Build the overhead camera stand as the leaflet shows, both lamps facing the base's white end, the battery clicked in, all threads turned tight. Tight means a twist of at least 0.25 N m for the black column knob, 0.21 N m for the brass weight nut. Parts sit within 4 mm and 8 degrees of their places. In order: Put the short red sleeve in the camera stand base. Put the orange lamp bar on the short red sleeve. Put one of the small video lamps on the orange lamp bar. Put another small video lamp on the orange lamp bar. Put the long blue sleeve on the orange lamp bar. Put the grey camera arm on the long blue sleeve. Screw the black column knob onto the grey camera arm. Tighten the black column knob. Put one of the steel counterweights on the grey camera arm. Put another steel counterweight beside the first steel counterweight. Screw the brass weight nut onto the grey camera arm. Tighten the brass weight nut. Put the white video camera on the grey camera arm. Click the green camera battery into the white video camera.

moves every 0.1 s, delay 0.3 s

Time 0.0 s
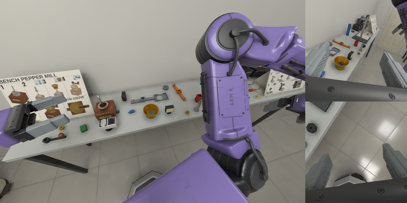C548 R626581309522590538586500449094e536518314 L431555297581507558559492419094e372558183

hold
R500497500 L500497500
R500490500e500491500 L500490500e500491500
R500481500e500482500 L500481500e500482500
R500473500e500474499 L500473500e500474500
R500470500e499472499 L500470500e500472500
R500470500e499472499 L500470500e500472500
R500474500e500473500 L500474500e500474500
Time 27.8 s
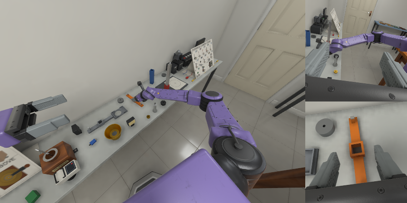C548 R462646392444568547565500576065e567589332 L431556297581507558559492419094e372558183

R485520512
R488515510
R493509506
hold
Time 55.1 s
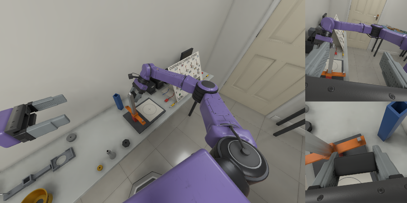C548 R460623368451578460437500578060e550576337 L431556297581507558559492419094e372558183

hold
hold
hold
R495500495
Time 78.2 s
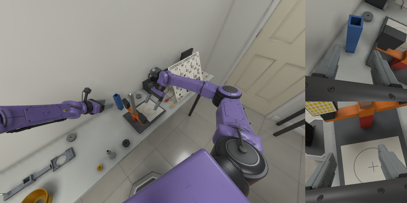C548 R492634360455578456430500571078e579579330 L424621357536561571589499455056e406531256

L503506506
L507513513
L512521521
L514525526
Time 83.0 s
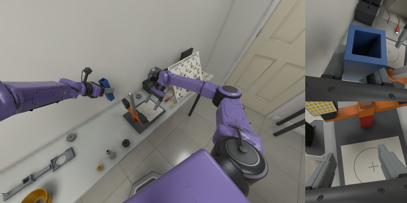C548 R492634360455578456430500571078e579579330 L432597365543560568584500446039e423523258

L520450456500508500500e511469457
L529459453500508500500
L539470450500508500500
L545480450499508500500
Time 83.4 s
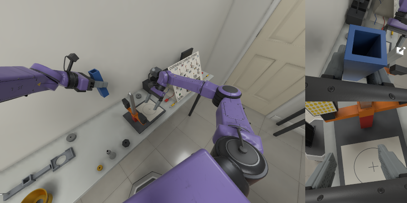C548 R492634360455578456430500571078e579579330 L434576353548560564580500440039e428511246

L549490451499508500500e496485455
L550496453499507500500e468493456
L543497461500506499500e456499463
L532497470e462503474
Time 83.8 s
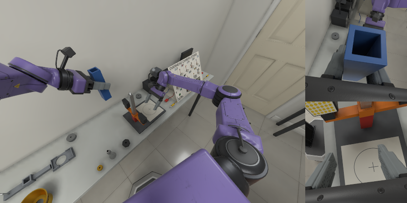C548 R492634360455578456430500571078e579579330 L447567337553560560575501433039e433502230

L519497482500503500500e477503486
Le489502494
L504499497
hold
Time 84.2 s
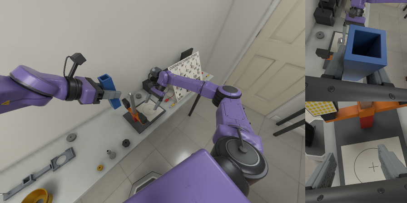C548 R492634360455578456430500571078e580579330 L461566325557560556571500429039e423500218

hold
hold
hold
L503500510
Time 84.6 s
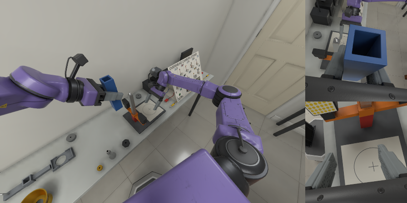C548 R492634360455578456430500571078e579579330 L462566323557561555570500428039e420501216

L507500522
L511501536
L513500546
L515501551
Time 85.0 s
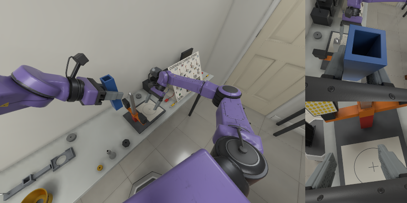C548 R492633360455578456430500571078e579579330 L463566325557561555570500428039e420501217

L515501551
L513507543
L510512533
L506518519
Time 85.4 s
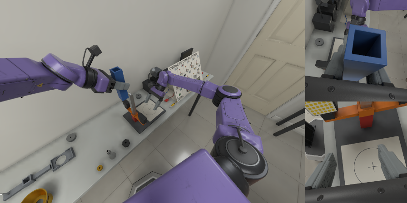C548 R492634360455578456430500571078e579579330 L467567340557561555569500428039e425503230

L502520509
L500518502
L499514500
L499509499
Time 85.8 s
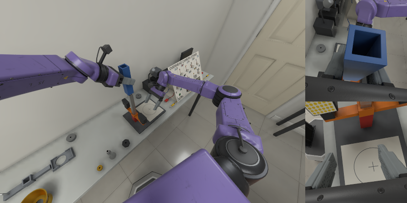C548 R492634360455578456430500571078e579579330 L470571351557561555570500428039e429508242

L500504499
hold
hold
hold
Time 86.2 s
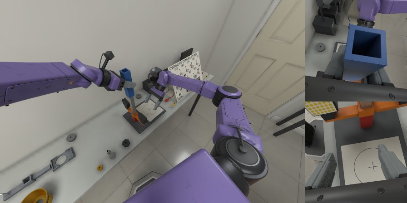C548 R492634360455578456430500571078e579579330 L470576351557561556570500428039e427510244

L500508499
L500519499
L500535499
L499546500
L499553500
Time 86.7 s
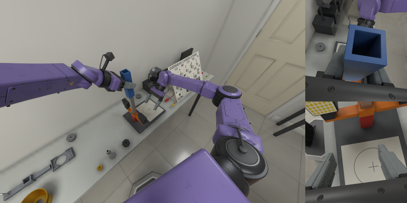C548 R492634360455578456430500571078e579579330 L470578351557561555570500428039e426510245

L499556500
L500557499
L500556499
L500550499
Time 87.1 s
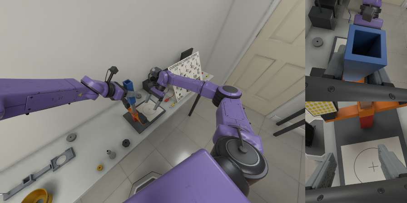C548 R492634360455578456430500571078e579579330 L470593351557561555570500428039e421516250

L500541500
L500530500
L500520500
L500511500
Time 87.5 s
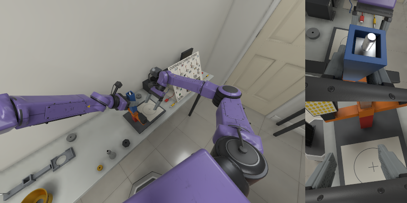C548 R492634360455578456430500571078e579579330 L470612351557561556570500428038e412528258

hold
hold
hold
hold
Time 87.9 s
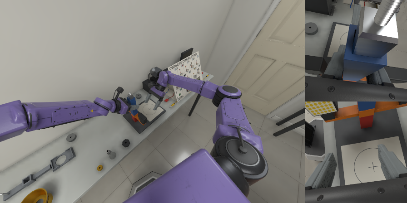C548 R492634360455578456430500571078e579579330 L470618351557560556570500428038e408535261

L501502500500500500518
hold
L501501500
hold
L498497497
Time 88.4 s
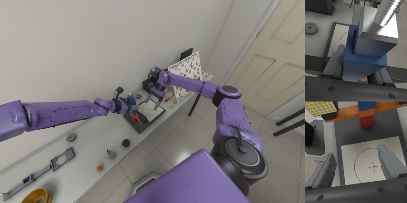C548 R492634360455578456430500571078e579579330 L470619351557560556570500428055e408536261

L494493493
L487487488
L481481482
L477476478e485478473
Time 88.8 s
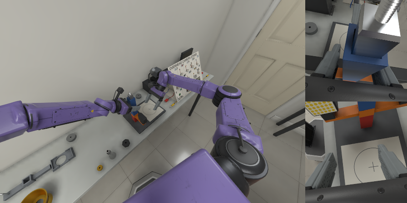C548 R492634360455578456430500571078e579579330 L470619351557560556570500428056e408536261

L475474476
L477476478
L481481482
L487487487
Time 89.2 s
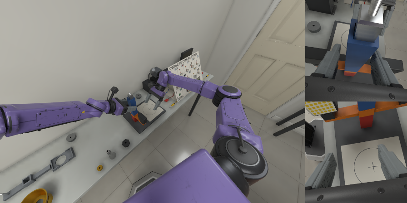C548 R492634360455578456430500571078e579579330 L465613346557560556570500428056e404530254

hold
hold
hold
hold
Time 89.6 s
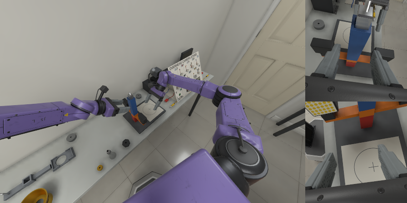C548 R492634360455578456430500571078e579579330 L458606339557560556570500428056e401523245

hold
L497499502499497498500
L492498504497493496500
L484496508495486493500
L476494511492479489500
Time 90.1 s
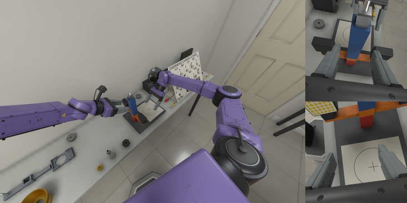C548 R492634360455578456430500571078e579579330 L457606339557560556570500428056e401523245

L468493513490472485500e489502491
L459493514488466481500e485504488
L451494513486460477500
L443495511484454472500
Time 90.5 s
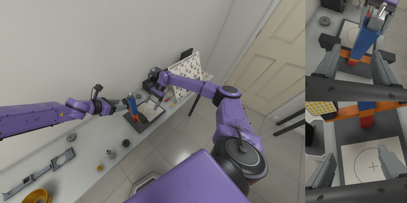C548 R492634360455578456430500571078e579579330 L453605341553559560579491439056e400523244

L436497508483449468500
L430501502482445464500e480507480
L426506495482441460500e478510478
L424511486482438456500e478511476
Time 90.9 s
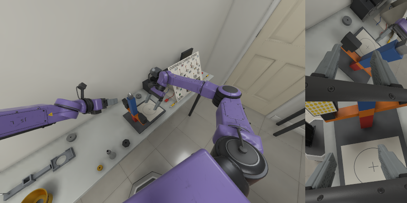C548 R492634360455578456430500571078e579579330 L437602346539558572591462482056e396524239

L425515478482434453500e478511475
L428520468482432452500e479511474
L435525460482431451500e481511473
L443529452482430450500e482513473
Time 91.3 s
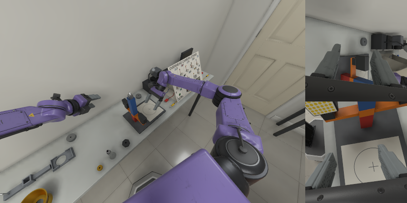C548 R492634360455578456430500571078e579579330 L413603345515562577553429546056e389526232

L454532446482430450500e484514473
L465532442481430452500e484515472
L477532440480432454500e486515474
L488530440479434456500e487516475
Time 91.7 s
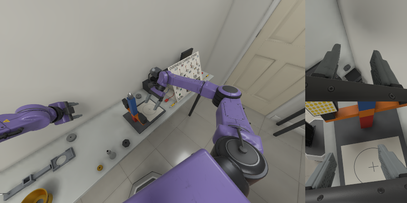C548 R492634360455578456430500571078e579579330 L390611332495575566460438567056e382530223

L499526442479438458500e489516476
L507522445478442461500e490516477
L513517449477447464500e491517478
L517512454477452467500e493515480
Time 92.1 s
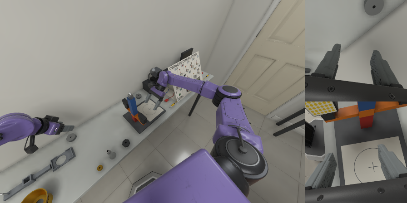C548 R492634360455578456430500571078e579579330 L380622313497590543401490514056e377536213

L520508459478458470500e494514482
L520504465479464474500e495513484
L519501471481470477500e496512487
L517500477483475481500e497510489
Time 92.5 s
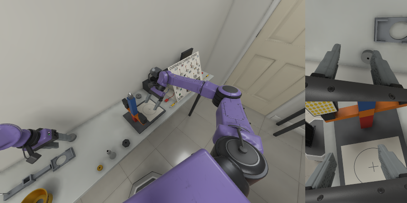C548 R492634360455578456430500571078e579579330 L383629295517596524419527449056e374541205

L514499482486480484500e498508492
L511499487489486488500e498507494
L508498491493491492500
hold
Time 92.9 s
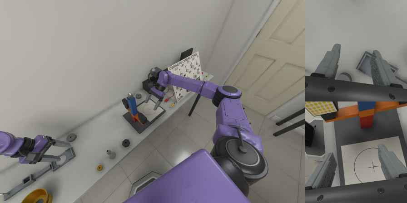C548 R492634360455578456430500571078e579579330 L390629284537592513454530416056e372546200

hold
hold
hold
L495502499499497499497
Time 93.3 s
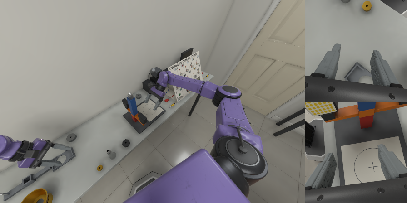C548 R492634360455578456430500571078e579579330 L393629281546588510470526408056e372547198

L489503498498493497500
L481506496496488494500
L474507495495484492500
L470509494495481491500
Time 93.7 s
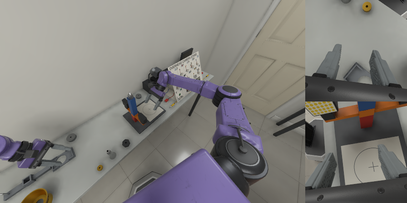C548 R492634360455578456430500571078e579579330 L392629280546588510472525407053e372548198

L467509493495480491500
L466509491495479491500
L466509490495479491500e498514490
L465509489495479491500e498516490
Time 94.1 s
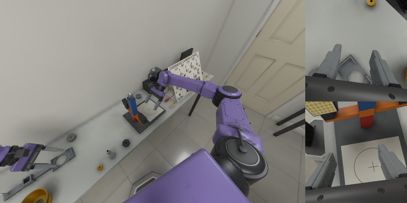C548 R492634360455578456430500571078e579579330 L384632279552584515492522403053e371550196

L464510488495479491500e499514490
L463510486496479491500
L463510484496479492500
L462510483497479492500
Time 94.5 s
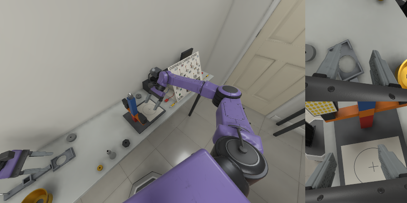C548 R492634360455578456430500571078e579579330 L372635275556579524519516403053e371555193

L461509481497478492500
L461509479497478493500
L461509478497479493500
L467508481498482495500
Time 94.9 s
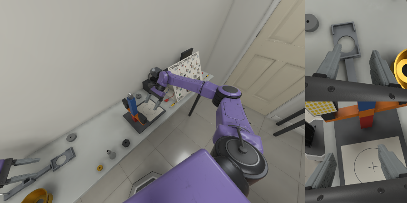C548 R492634360455578456430500571078e579579330 L357639269557574536547507412053e370560189

L475506485498486496500
L486503491499492498500
L493501495
hold
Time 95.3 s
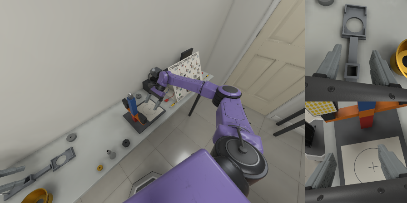C548 R492634360455578456430500571078e579579330 L346641263553571546564501423053e371563186

hold
hold
L505508504
L510516508
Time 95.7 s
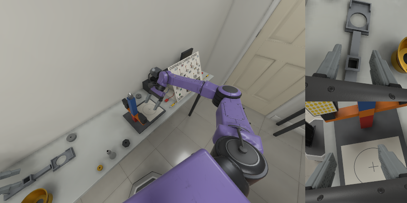C548 R492634360455578456430500571078e579579330 L344642261552571548568500427053e371564185

L515524513
L517527515500499500500
L518527517
L518525516
L515521514
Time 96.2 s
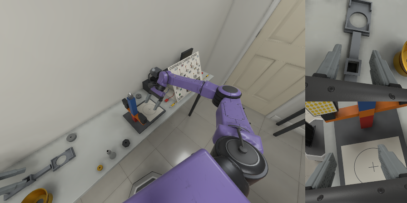C548 R492634360455578456430500571078e579579330 L346646263552571548568500426053e370563188

L512516510
L507509506
hold
L501501501
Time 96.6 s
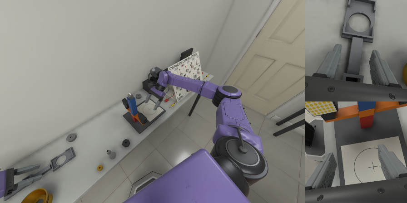C548 R492634360455578456430500571078e579579330 L352655269552571548568500427053e369564194

L500500500500500500460
L500500500500500500460
L500500500500500500460
L500500501500500500490
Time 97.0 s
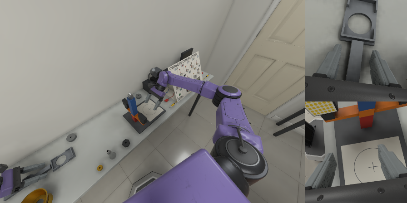C548 R492634360455578456430500571078e579579330 L354657270552571548568500427053e369564196

L500500501500500500490
L500500501500500500490
hold
hold
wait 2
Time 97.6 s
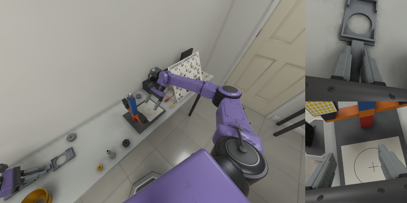C548 R492634360455578456430500571078e579579330 L354657270552571548568500427022e369564196

L501499500
L501495500
L501488500
L500479500e503497484
L500473499
L500473500
L500477500
